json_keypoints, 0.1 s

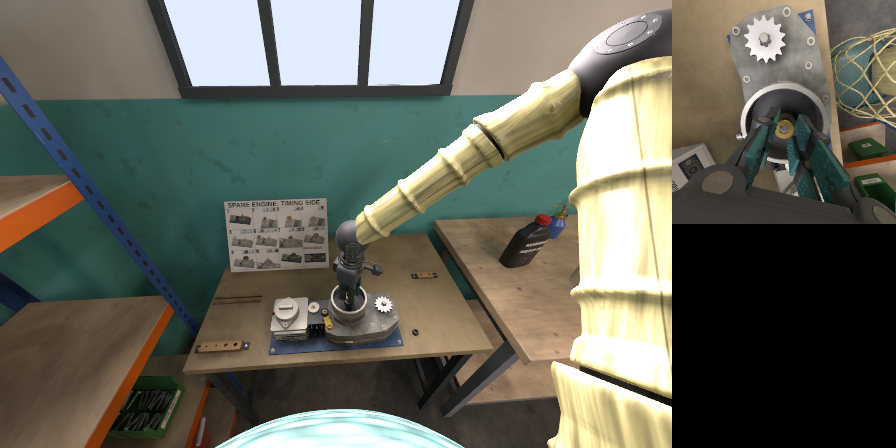R 550 -78 982, 2 1 -100, -86 52 -1, 22. Camera 136 -7 1575, 79 -6 -61, -7 -100 0
{"arm": {"points": [547.8, -79.0, 1102.3, 567.8, -89.3, 982.6, 531.6, -67.4, 982.1]}}

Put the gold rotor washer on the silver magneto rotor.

{"arm": {"points": [547.8, -79.3, 1096.1, 558.4, -83.9, 976.3, 541.3, -73.5, 976.0]}}
